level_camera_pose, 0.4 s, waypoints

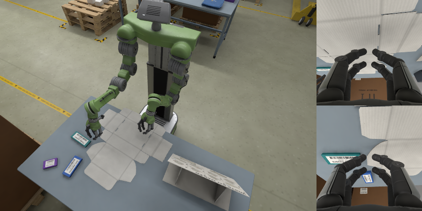R -413 1069 523, -16 95 -27, 86 0 -51, 12, tips 18 -14 147, 18 14 147, -18 14 147, -18 -14 147. L -73 1063 564, -27 89 -37, 80 -1 -61, 12, tips 18 14 146, 18 -14 147, -18 -14 146, -18 13 146. Base. Camera 1959, 2 80 59, 100 -2 0
R397767381484595473586500449012t500500500i500500500m500500500r500500500 L482766391473589463580499439012t500500500i500500500m500500500r500500500 B500500500

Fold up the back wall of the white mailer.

R397768380484595473586500449013t500499500i500499501m500499501r500501501 L475767350481594470584500446012t500501500i500499500
